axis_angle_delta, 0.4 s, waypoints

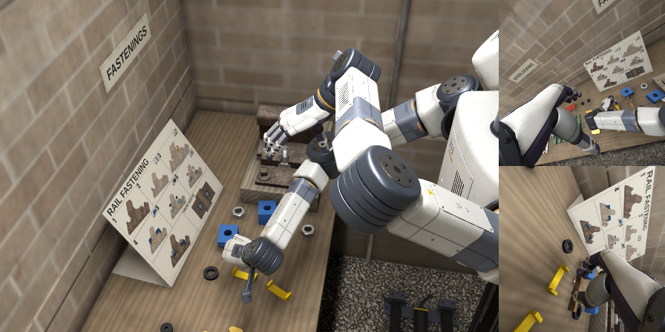R 591 -103 72, -19 -50 -85, 94 -35 0, 30, tips 15 24 124, 24 69 126, 6 70 125, -10 40 66, -21 40 59. L 446 -68 503, 0 0 -100, -100 0 0, 96, tips 15 12 123, 21 -106 124, 4 -106 125, -13 -107 122, -28 -104 102. Base. Camera 458 796 1223, 8 -74 -66, -100 -6 -6

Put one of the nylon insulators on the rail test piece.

right position: 0.0 -0.1 0.0; gripper: 3.7; thumb: 0.0 -0.8 0.2; index: -0.1 1.1 0.2; middle: -0.1 -0.8 -0.4; ring: 0.0 0.0 -0.1; little: -0.1 0.0 -0.1
left position: 0.0 0.0 0.0
base: 0.0 0.0 0.0
